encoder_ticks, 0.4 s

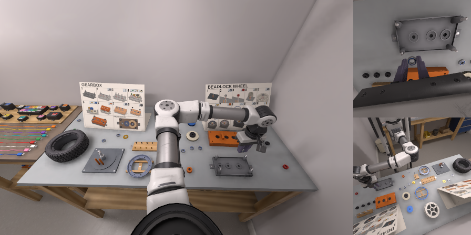R joints -11 94 92 105 88 87 78, 612 -328 91, 1 -1 -100, -14 99 -1, 23. Torso joints 690. Base. Head 0 42. Camera 254 0 628, 74 0 -67, 0 -100 0
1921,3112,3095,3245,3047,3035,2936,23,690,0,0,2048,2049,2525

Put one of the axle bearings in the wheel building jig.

1690,3126,3083,3412,3035,3036,2959,17,688,0,0,2048,2049,2525
